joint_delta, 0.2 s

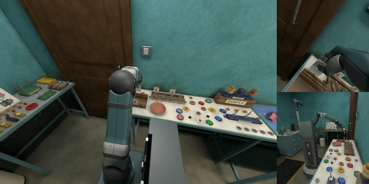R joints 88 26 95 16 5, 98 -641 958, 6 -11 -99, -4 -99 10, 0, tips 16 42 122, 21 54 124, 4 56 124. Torso joints 534. Base. Head -79 39. Camera -44 89 1497, 14 -76 -63, -98 -19 0

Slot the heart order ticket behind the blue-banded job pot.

R503500500500499500t501504499i500496499m500498499 B490500500 E500500
